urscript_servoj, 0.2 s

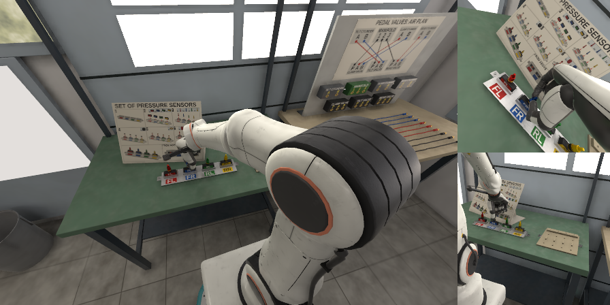R joints -15 -2 125 -5 23 -6, 560 159 916, 0 1 -100, 97 25 0, 0, tips 24 51 154, 26 81 157, 9 64 89, -14 61 79, -31 60 72. Torso joints 422. Base. Camera 19 132 1492, 68 -21 -70, -30 -95 0
servoj([-0.2614, -0.0428, 2.1877, -0.0848, 0.4044, -0.1085])
rq_move(255)
set_thumb([0.024, 0.051, 0.154])
set_index([0.026, 0.081, 0.157])
set_middle([0.009, 0.064, 0.089])
set_ring([-0.014, 0.061, 0.079])
set_little([-0.031, 0.060, 0.072])
set_torso([0.422])
set_base([0.000, 0.000, 0.0000])

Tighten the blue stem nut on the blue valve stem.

servoj([-0.3075, -0.0476, 2.1941, -0.3906, 0.4267, 0.3081])
set_thumb([0.026, 0.061, 0.150])
set_index([0.028, 0.071, 0.152])
set_ring([-0.014, 0.062, 0.079])
set_little([-0.030, 0.059, 0.073])
set_base([0.000, 0.000, 0.0005])
